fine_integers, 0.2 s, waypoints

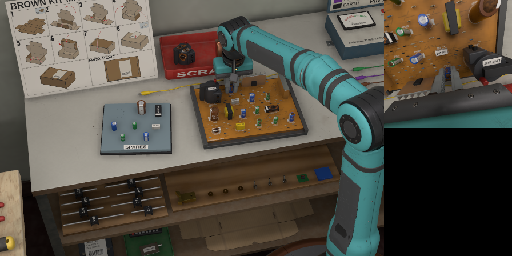R 620 219 839, 0 0 -100, -3 100 0, 14. Camera -687 559 2287, 62 -10 -77, -16 -99 1
61999,21859,83915,-475,31409,37,1433

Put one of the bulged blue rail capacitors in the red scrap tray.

62276,21924,85795,-479,31388,9,25
